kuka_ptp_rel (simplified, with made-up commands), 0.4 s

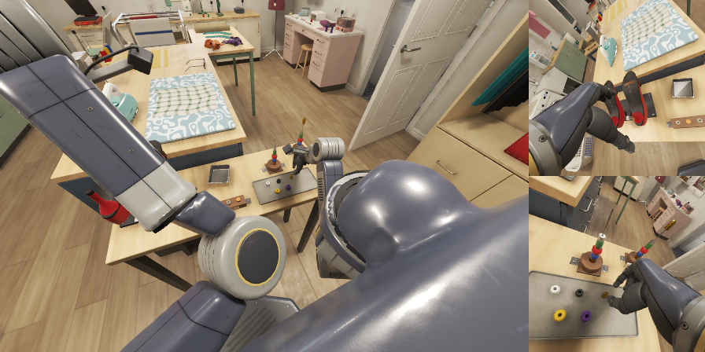R joints 78 19 -35 111 20 -88 7, 397 -457 60, 10 13 -99, 79 -61 0, 9, tips 15 30 124, 15 64 125, 7 44 74, -10 41 66, -21 39 60. L joints -69 90 48 86 -78 -96 -12, 495 -13 344, 0 0 -100, -100 0 0, 96, tips 15 12 123, 21 -106 124, 4 -106 125, -13 -107 122, -28 -104 102. Torso joints 541. Camera 93 -51 598, 50 -41 -76, -63 -77 0

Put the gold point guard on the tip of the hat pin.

R: PTP_REL {A1 0.07, A2 -1.25, A3 -0.15, A4 -0.41, A5 -0.66, A6 1.31, A7 -0.65}
R: GRIP(8.7)
